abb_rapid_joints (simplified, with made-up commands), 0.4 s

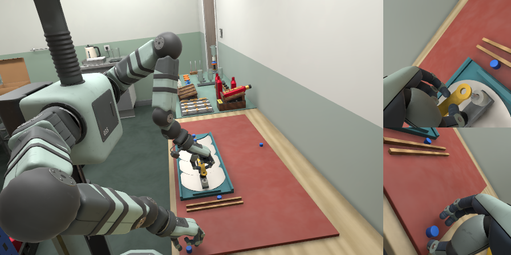R joints 110 58 20 135 0 40 -80, 363 -208 842, 0 0 -100, 91 42 0, 34, tips 13 16 104, 20 63 105, 5 62 105, -8 34 55. L joints 122 -12 37 128 52 30 50, 405 79 890, 0 0 -100, -99 -17 0, 7, tips 15 -24 91, 15 -51 92, 5 -37 54, -8 -35 49. Torso joints 770. Base. Camera 466 -693 1434, -10 90 -43, 99 6 -10
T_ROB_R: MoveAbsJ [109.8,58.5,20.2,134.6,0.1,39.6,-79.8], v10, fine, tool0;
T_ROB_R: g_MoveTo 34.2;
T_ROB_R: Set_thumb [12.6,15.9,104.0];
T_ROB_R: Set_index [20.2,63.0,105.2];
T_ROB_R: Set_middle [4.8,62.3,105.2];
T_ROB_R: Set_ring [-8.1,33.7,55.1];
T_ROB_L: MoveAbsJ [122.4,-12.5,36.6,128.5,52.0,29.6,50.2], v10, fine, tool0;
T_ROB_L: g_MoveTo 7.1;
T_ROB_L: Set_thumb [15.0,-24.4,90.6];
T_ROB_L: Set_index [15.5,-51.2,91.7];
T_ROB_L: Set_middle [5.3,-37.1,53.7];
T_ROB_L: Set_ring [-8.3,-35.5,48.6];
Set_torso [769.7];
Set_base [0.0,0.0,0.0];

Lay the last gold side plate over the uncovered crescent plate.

T_ROB_R: MoveAbsJ [109.7,58.3,20.3,134.6,0.2,39.7,-79.6], v10, fine, tool0;
T_ROB_R: g_MoveTo 34.0;
T_ROB_R: Set_thumb [12.5,15.9,104.0];
T_ROB_R: Set_index [20.2,63.1,105.2];
T_ROB_R: Set_middle [4.7,62.5,105.3];
T_ROB_R: Set_ring [-8.1,33.6,54.9];
T_ROB_L: MoveAbsJ [121.0,-9.6,35.0,129.4,49.1,34.3,48.9], v30, fine, tool0;
T_ROB_L: g_MoveTo 0.0;
T_ROB_L: Set_thumb [15.1,-27.4,89.0];
T_ROB_L: Set_index [16.0,-47.2,90.0];
T_ROB_L: Set_middle [5.3,-37.1,54.5];
T_ROB_L: Set_ring [-8.2,-34.7,49.1];
Set_base [0.0,-0.1,0.0];
